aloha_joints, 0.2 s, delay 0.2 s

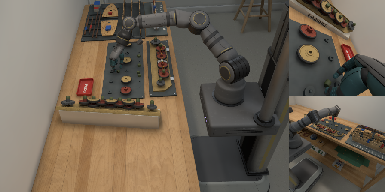R joints 59 57 71 69 -24 61 -50, 580 -103 854, 0 2 -100, 71 71 1, 13, tips 13 21 105, 13 58 106, 6 36 62. Torso joints 384. Base. Camera 427 983 1673, 2 -73 -68, -100 0 -4
[1.037, 0.996, 1.241, 1.201, -0.421, 1.060, -0.879, 0.17, 0.013, 0.021, 0.105, 0.013, 0.058, 0.106, 0.006, 0.036, 0.062, 0.384, 0.000, 0.000, 0.000]

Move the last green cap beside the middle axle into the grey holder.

[1.115, 0.963, 1.240, 1.299, -0.354, 0.932, -0.720, 0.16, 0.013, 0.021, 0.105, 0.013, 0.058, 0.106, 0.005, 0.037, 0.061, 0.384, 0.000, 0.000, 0.000]
